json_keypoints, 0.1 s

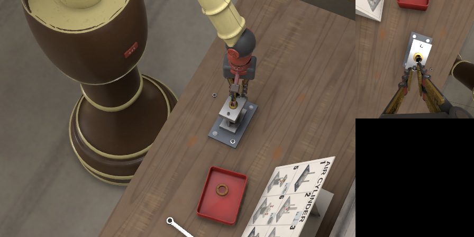R 583 91 139, 0 0 -100, -85 -53 0, 14. Camera 1104 -602 1767, -34 28 -90, 75 66 -8
{"arm": {"points": [583.1, 91.7, 259.1, 597.3, 100.2, 139.0, 568.7, 82.3, 139.1]}}

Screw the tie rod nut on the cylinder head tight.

{"arm": {"points": [586.0, 91.9, 258.3, 601.2, 92.7, 138.3, 571.7, 91.1, 138.2]}}
